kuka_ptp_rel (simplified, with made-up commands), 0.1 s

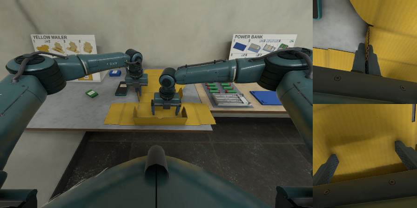R joints 97 19 -109 93 95 -72 74, 455 -45 15, 1 0 -100, -2 -100 0, 109. L joints 93 17 -102 64 -84 81 -134, 575 101 43, 2 1 -100, -2 -100 -1, 3. Torso joints 307. Base. Head 0 46. Camera 108 1 437, 70 0 -72, 0 -100 0

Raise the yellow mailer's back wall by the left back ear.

R: PTP_REL {A1 0.01, A2 0.01, A3 -0.01, A4 0.05, A5 -0.03, A6 0.02, A7 0.04}
R: GRIP(110.0)
L: PTP_REL {A1 0.64, A2 2.47, A3 -0.29, A4 5.73, A5 -1.52, A6 -1.74, A7 3.39}
L: GRIP(3.6)
